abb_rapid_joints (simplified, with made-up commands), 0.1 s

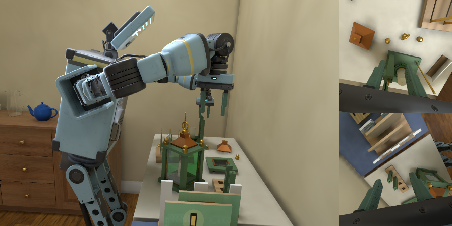R joints 126 57 -92 84 101 -109 140, 476 -399 445, 1 0 -100, -93 36 -1, 56. L joints 105 49 -100 74 -86 83 -66, 549 389 230, 0 0 -100, -100 1 0, 41. Torso joints 501. Base. Camera 345 -1196 622, -1 97 -24, 100 3 5
T_ROB_R: MoveAbsJ [125.8,56.7,-92.4,84.4,101.4,-108.8,140.4], v10, fine, tool0;
T_ROB_R: g_MoveTo 56.2;
T_ROB_L: MoveAbsJ [105.0,49.4,-100.3,73.9,-85.8,83.1,-66.4], v10, fine, tool0;
T_ROB_L: g_MoveTo 40.7;
Set_torso [501.1];
Set_base [0.0,0.0,0.0];

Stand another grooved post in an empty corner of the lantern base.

T_ROB_L: MoveAbsJ [103.8,48.0,-100.3,76.6,-86.5,81.9,-62.2], v200, fine, tool0;
Set_base [0.0,0.1,0.0];
